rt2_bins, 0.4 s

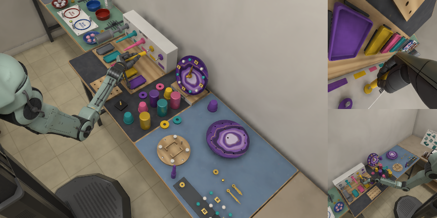R 721 360 118, 99 9 -6, -11 86 -50, 5, tips 19 45 148, 31 67 150, 7 71 151, -13 51 67. Base. Camera 132 -614 1210, 36 44 -82, 78 -62 1

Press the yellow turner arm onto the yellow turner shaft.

0 130 128 127 128 124 138 255 128 128 128 128 128 128 128 128 128 128 128 128 128 128 128
